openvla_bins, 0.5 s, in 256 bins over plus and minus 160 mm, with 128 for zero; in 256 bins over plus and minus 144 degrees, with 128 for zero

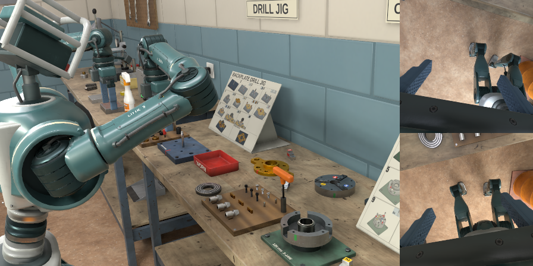R -108 -32 1204, 7 95 31, 41 25 -88, 110. L -298 -101 1418, 8 95 30, 41 25 -88, 110. Base. Camera 628, -7 -95 -31

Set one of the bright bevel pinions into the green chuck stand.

128 128 128 128 128 128 255 128 128 128 128 128 128 255 181 178 135
